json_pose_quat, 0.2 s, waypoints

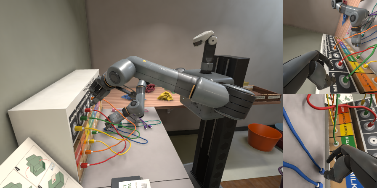R 628 -113 43, 51 -49 -71, 80 58 18, 12, tips 17 26 124, 25 67 125, 6 43 74, -13 40 67. L 693 146 333, 63 -17 -76, 4 98 -18, 12, tips 16 -27 123, 25 -66 125, 6 -43 75, -13 -40 66. Base. Camera 654 765 567, -26 -91 -33, -96 27 1
{"right": {"position": [0.628, -0.113, 0.043], "rotation": [0.370, 0.450, 0.807, -0.098], "gripper": 0.012, "thumb": [0.017, 0.026, 0.124], "index": [0.025, 0.067, 0.125], "middle": [0.006, 0.043, 0.074], "ring": [-0.013, 0.040, 0.067]}, "left": {"position": [0.693, 0.146, 0.333], "rotation": [0.334, -0.009, 0.938, -0.092], "gripper": 0.012, "thumb": [0.016, -0.027, 0.123], "index": [0.025, -0.066, 0.125], "middle": [0.006, -0.043, 0.075], "ring": [-0.013, -0.040, 0.066]}, "base": [0.000, 0.000, 0.000]}

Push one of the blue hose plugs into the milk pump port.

{"right": {"position": [0.640, -0.127, 0.031], "rotation": [0.369, 0.452, 0.806, -0.093], "gripper": 0.013, "middle": [0.006, 0.043, 0.075], "ring": [-0.013, 0.041, 0.067]}, "left": {"position": [0.693, 0.146, 0.332], "index": [0.025, -0.067, 0.125], "ring": [-0.013, -0.040, 0.067]}}
